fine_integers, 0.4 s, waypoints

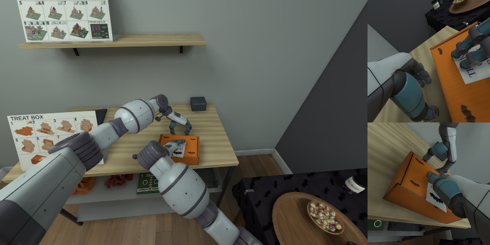R 575 43 56, -1 -22 -98, 94 -34 7, 33, tips 72 128 92, 38 175 121, 7 188 127. L 798 15 46, 0 0 -100, -3 100 0, 60, tips 21 -18 153, 30 -98 155, 6 -98 154. Base. Camera 131 -1 705, 76 -1 -65, -1 -100 0
57491,4292,5561,24286,16851,-1974,3337,7210,12806,9177,3802,17535,12090,656,18833,12679,79752,1460,4637,-459,31410,55,5989,2079,-1761,15341,2979,-9762,15489,555,-9819,15445,0,0,0

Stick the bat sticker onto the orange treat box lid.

51587,6791,7270,24350,16977,-2093,3425,7282,12855,9188,3760,17675,12005,607,18899,12559,79762,1466,4725,-458,31405,51,6050,2086,-1740,15341,2975,-9779,15490,551,-9804,15440,8,-2,1
